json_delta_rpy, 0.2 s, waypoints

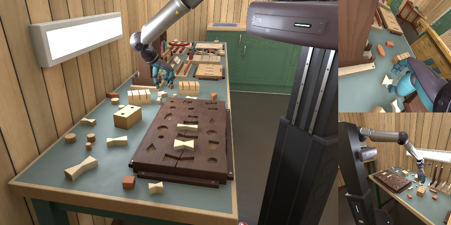R 188 -559 59, 0 0 -100, -99 -15 0, 37, tips 15 21 124, 24 73 125, 6 73 125, -10 40 66, -22 39 60. Base. Camera 583 432 429, -36 -83 -43, -92 40 -1

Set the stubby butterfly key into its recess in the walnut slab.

{"arm": {"position": {"x": -0.3, "y": 1.2, "z": -14.8}, "grip": 0.40, "thumb": {"thumb_x": 0.0, "thumb_y": -1.0, "thumb_z": 0.0}, "index": {"index_x": 0.0, "index_y": 0.1, "index_z": 0.0}, "middle": {"middle_x": 0.0, "middle_y": -0.1, "middle_z": -0.6}, "ring": {"ring_x": 0.0, "ring_y": -0.1, "ring_z": 0.0}, "little": {"little_x": 0.3, "little_y": -0.3, "little_z": -0.8}}}
